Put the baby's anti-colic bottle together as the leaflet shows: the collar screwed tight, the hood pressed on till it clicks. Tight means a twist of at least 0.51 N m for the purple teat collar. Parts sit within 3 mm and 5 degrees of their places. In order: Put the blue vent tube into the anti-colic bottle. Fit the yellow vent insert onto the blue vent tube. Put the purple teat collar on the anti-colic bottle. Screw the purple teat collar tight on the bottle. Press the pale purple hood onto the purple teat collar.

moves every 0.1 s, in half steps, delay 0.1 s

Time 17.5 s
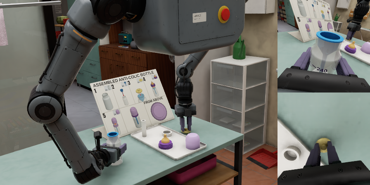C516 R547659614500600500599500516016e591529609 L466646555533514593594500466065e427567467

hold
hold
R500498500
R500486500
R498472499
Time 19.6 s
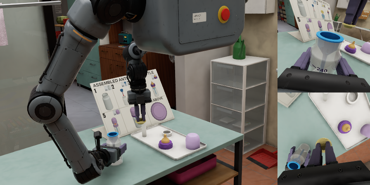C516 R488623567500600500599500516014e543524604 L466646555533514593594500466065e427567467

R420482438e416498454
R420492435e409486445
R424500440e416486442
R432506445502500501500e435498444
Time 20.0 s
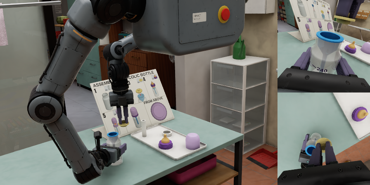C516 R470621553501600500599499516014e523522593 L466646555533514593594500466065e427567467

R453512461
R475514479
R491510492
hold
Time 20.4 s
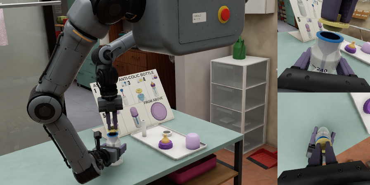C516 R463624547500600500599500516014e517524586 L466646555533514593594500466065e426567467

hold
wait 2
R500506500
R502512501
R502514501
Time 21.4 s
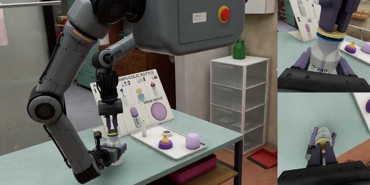C516 R463627547500600500599500516014e517526585 L466646555533514593594500466065e427567467

hold
hold
hold
hold
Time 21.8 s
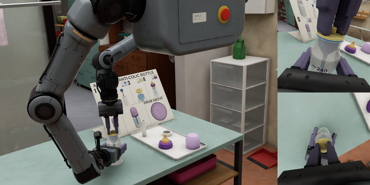C516 R463628547500600500599500516032e517526585 L466646555533514593594500466065e427567467

hold
hold
R500488500500492500500
R503474502500482500505
R523472513500464500500
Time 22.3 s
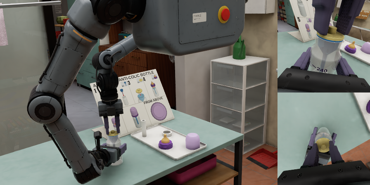C516 R463626547500600500598500520032e517524586 L466646555533514593594500466065e427567467

R548480525500446500514
R569502537498440499500
R581524544498440499523
R587534545500440500500e555486548
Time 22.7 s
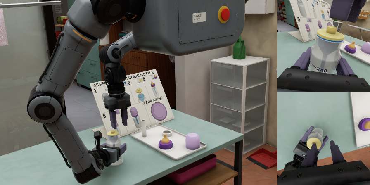C516 R475624554500600500583500556052e526520596 L466646555533514593594500466065e426567467

R589536546500440500509e556484544
R587536545498440499500e556486539
R586536547498440499509e560490537
R586536547500440500500e579512536
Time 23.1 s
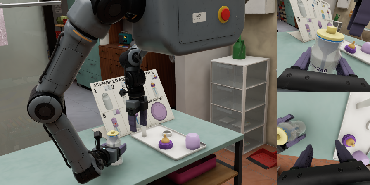C516 R494632564500600500548500587071e539517605 L466646555533514593594500466065e427567467

R585534544500440500508e598530533
R583534541500444500500e605538526
R572530539500450500503e598532517
R555522529500462500500e568518509
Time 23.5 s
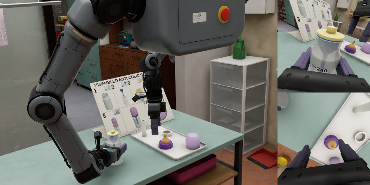C516 R513640574500600500507500600084e560524610 L466646555533514593594500466065e426567467

R532514516500478500500
R512506507500490500500
hold
hold
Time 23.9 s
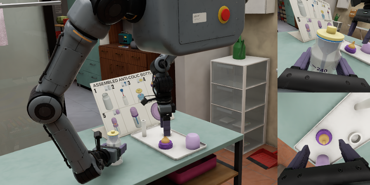C516 R519642577500600500492500600084e565524611 L466646555533514593594500466065e426567467

hold
R500512500
R499528502
R498548499e506542485
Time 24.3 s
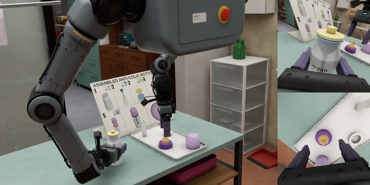C516 R519645577500600500492500600084e564526610 L466646555533514593594500466065e426567467

R498562499e507554479
R501558498
R497544501499500502487
R499532502
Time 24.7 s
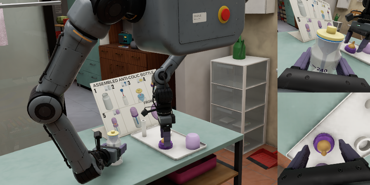C516 R518657577500600500492500600084e564535606 L466646555533514593594500466065e427567467

R500522500500500500460
R498512499500500500460
R500504500500500500460
R502500501502500501460
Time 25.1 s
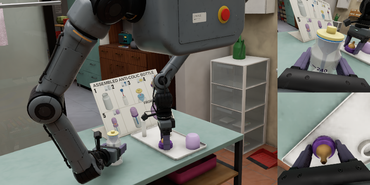C516 R518660577500600500492500600063e563537605 L466646555533514593594500466065e427567467

R500500500502500501490
R500500500500500500490
R500498500500500500490
R500486500
R498472499500496500500
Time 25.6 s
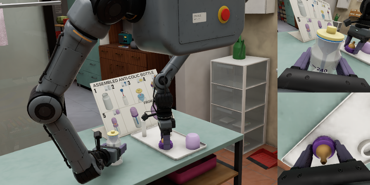C516 R518660577500600500492500600063e564536606 L466646555533514593594500466065e426567467

R488448493498482499500
R471430486498466499500
R449428476500458500500
R435434465501456498500
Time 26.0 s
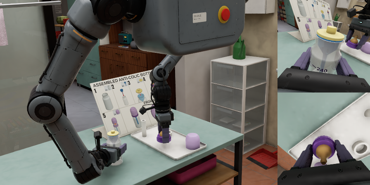C516 R515650575500600500478500598063e562531608 L466646555533514593594500466065e426567467

R428436461501456498500
R426436460500454500500
R428436461500454500500
R426438460500456500500
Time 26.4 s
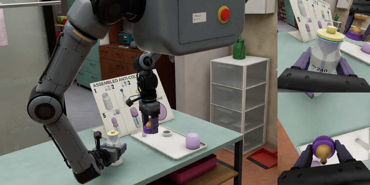C516 R498633566500600500443500582063e543521606 L466646555533514593594500466065e426567467

R423444458498456499500
R418454458498454499500
R413470455500452500500
R412484452502454501500
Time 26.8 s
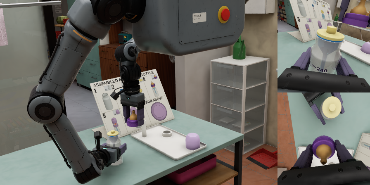C516 R481622557500600500418500557063e526514597 L466646555533514593594500466065e426567467

R419502456500458500500
R433516464500464500500
R457524478499480502500
R483526490
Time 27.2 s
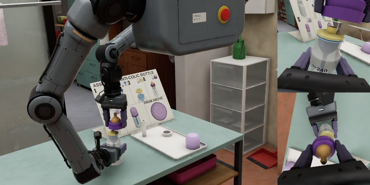C516 R464623548500600500405500530063e513515585 L466646555533514593594500466065e427567467

R497516501
R500506500502500501500
hold
hold
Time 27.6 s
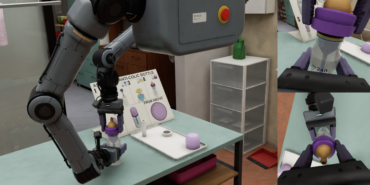C516 R463626547500600500404500530063e513517584 L466646555533514593594500466065e426567467

R500506500500488500500
R499514502498476499500e500516496
R500514500498468499500e500516496
R501510498500464500500
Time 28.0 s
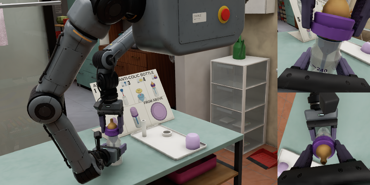C516 R463628547500600500402500518063e513519584 L466646555533514593594500466065e427567467

R500506500502462501500
R500504500500464500500
R500504500500466500500
R502506501500468500500
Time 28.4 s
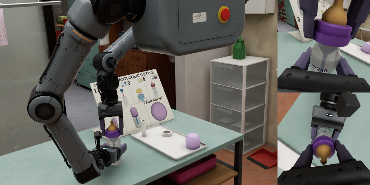C516 R463629547500600500401500489063e511516582 L466646555533514593594500466065e427567467

R500508500500482500500
R500510500500502500500
R500506500500546500500
R500504500500588500500
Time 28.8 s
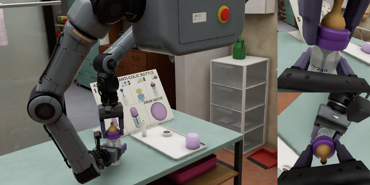C516 R463631547500600500401500485063e511518582 L466646555533514593594500466065e427567467

R500504500499606502500
R500504500499610502500
R500504500500610500500
R502504501500610500500
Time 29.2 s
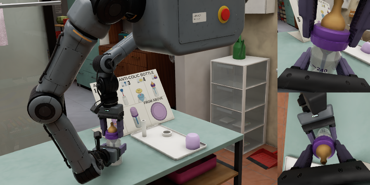C516 R463631547500600500419500559063e516526583 L466646555533514593594500466065e427567467

R503504499502610501500e516532500
R501504498502610501500
R501504498500610500500
R503504499500610500500
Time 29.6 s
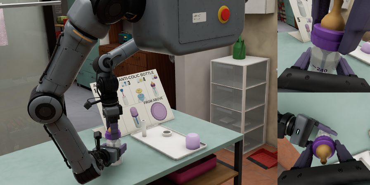C516 R463631547500600500489500599063e520533583 L466646555533513593594501466065e427567467

R503504499500610500500
R501504498500610500500e506518494
R501504498501610498500e498502496
R501504498501610498500e495496497
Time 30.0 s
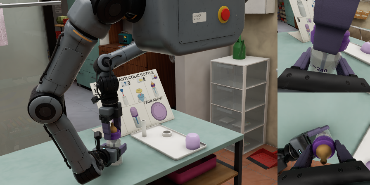C516 R463631547500600500566500575063e522537583 L466646555533514593594500466065e427567467

R501504498500610500500e499502497
R502504497500610500500e499504497
R502504497500610500500e499502497
R501504498498610499500e498502496
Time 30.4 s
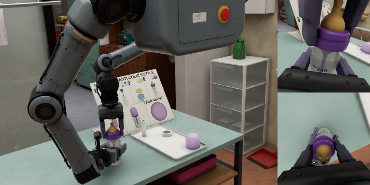C516 R463631548499600500600501502063e522537583 L466646555533514593594500466065e427567467

R501504498498612499500e498502496
R502504497498612499500e498504496
R502504497500610500500e500508496
R499504497498610499500e499504497
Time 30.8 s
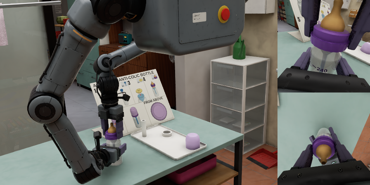C516 R463631548500600501569501427063e522537583 L466646555533514593594500466065e427567467

R499504497498610499500e499504497
R499504497498610499500e499504497
R501504498500610500500e498498499
R499504497499602502513
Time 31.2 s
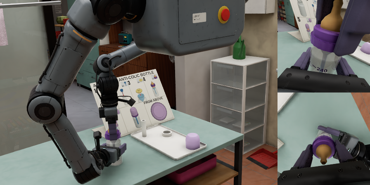C516 R463632547500600501493501400063e522537583 L466646555533514593594500466065e426567467

R499504497497564501500e505510499
R501504498498524499500
hold
R501504498
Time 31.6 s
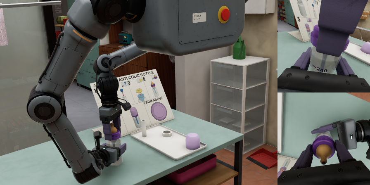C516 R463632547500600501456501410063e522538582 L466646555533514593594500466065e426567467

hold
R500500500500492500500
R500500500500454500500
R498498499499414502500
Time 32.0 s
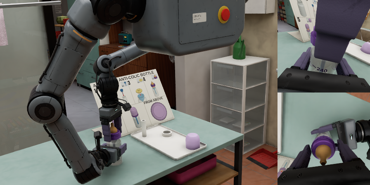C516 R463632547500600500462500407076e522537582 L466646555533514593594500466065e426567467

R497498501499396502500
R500500500500392500500e479462504
R500500500500392500500
R500498500500392500500
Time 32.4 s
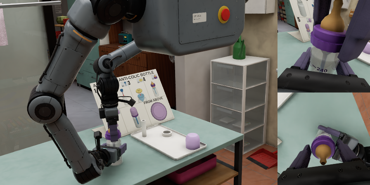C516 R463632547500600500539500408076e518530584 L466646555533514593594500466065e426567467

R502498501501392498500
R500500500500392500500e476462493
R500500500498392499500e484470495
R500498500498392499500e492486498
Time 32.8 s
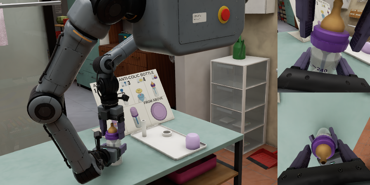C516 R463632547500600500594500467076e514523583 L466646555533514593594500466065e427567467

R500500500500392500500e498498499
R500500500500392500500e502500501
R500500500500392500500e502500501
R499498502500392500500e502496504
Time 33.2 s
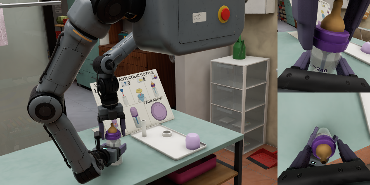C516 R463632547500600500588500547076e514522583 L466646555533514593594500466065e427567467

R500498500500392500500e501494503
R500500500500392500500e502500501
R500500500500392500500e502502501
R500500500498400499500e500498500
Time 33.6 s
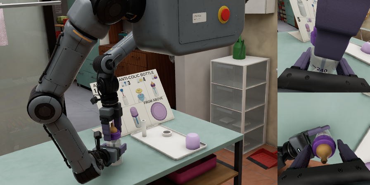C516 R463632547500600500525500597076e514522583 L466646555533514593594500466065e427567467

R500500500498438499500
R500500500500478500500
hold
R500500500500500500460
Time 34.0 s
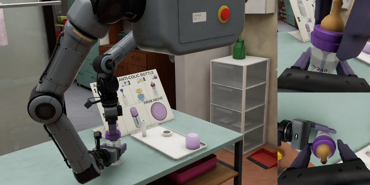C516 R463632547500600500486500599076e513521583 L466646555533514593594500466065e427567467

R500500500500500500460
R500500500500500500460
hold
R500500500500502500460
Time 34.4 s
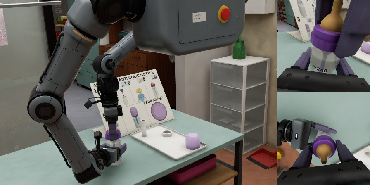C516 R463632547500600500486500599064e513521583 L466646555533514593594500466065e427567467

R500500500500502500490
R500500500500500500490
R500500500500500500490
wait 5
R501500498500546500500
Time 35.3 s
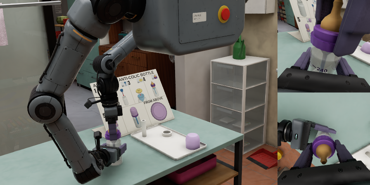C516 R463632547500600500487500599063e513521583 L466646555533514593594500466065e427567467

R501500498500592500500
R501502498500606500500
R500502500500608500500
R500502500500608500500
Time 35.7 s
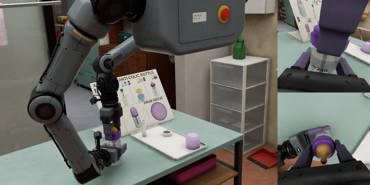C516 R463632547500600500558500581063e517529583 L466646555533514593594500466065e427567467

R500502500500610500500
R501502498500608500500
R501502498500608500500
R500502500500608500500e506516497
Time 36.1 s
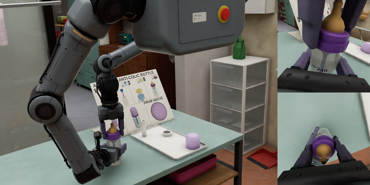C516 R463632547500600500599500511063e522537583 L466646555533514593594500466065e427567467

R500502500500608500500e500502500
R501502498500608500500e498500499
R501502498500608500500e498500499
R501502498500608500500e500506496
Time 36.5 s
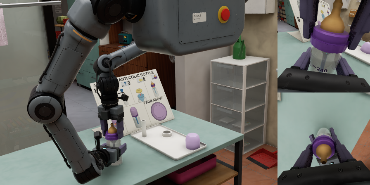C516 R463632547500600500576500435063e522537583 L466646555533514593594500466065e427567467

R501502498500608500500e499504497
R501502498500608500500e499504497
R500502500498610499500e499502497
R500502500498610499500e498498499
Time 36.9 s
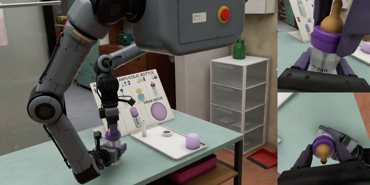C516 R463632547500600500502500400063e522538582 L466646555533514593594500466065e427567467

R501502498500600500512e501504498
R501502498500562500500
hold
hold
